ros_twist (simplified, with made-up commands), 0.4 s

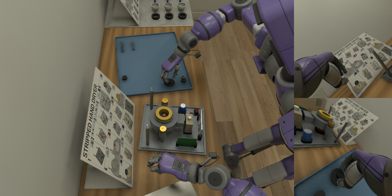R 454 -338 45, 0 0 -100, 87 50 0, 30, tips 15 24 124, 24 69 125, 6 70 125, -10 40 66. L 546 204 172, 54 -20 -82, -77 28 -58, 12, tips 15 -33 124, 23 -60 125, 6 -60 125, -10 -40 66. Base. Camera 570 589 1027, 0 -63 -78, -100 1 -1

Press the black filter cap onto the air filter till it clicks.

right_twist: {linear: {x: 0.001, y: 0.000, z: -0.034}, angular: {x: 0.00, y: 0.00, z: 0.00}}
right_gripper: {position: 0.030}
right_thumb: {thumb_x: 0.000, thumb_y: 0.000, thumb_z: 0.000}
right_index: {index_x: 0.000, index_y: 0.000, index_z: 0.000}
right_middle: {middle_x: 0.000, middle_y: 0.000, middle_z: 0.000}
right_ring: {ring_x: 0.000, ring_y: 0.000, ring_z: 0.000}
left_twist: {linear: {x: 0.000, y: 0.000, z: 0.000}, angular: {x: 0.00, y: 0.00, z: 0.00}}
left_gripper: {position: 0.012}
left_thumb: {thumb_x: 0.000, thumb_y: 0.000, thumb_z: 0.000}
left_index: {index_x: 0.000, index_y: 0.000, index_z: 0.000}
left_middle: {middle_x: 0.000, middle_y: 0.000, middle_z: 0.000}
left_ring: {ring_x: 0.000, ring_y: 0.000, ring_z: 0.000}
cmd_vel: {linear: {x: 0.000, y: 0.000}, angular: {z: 0.000}}
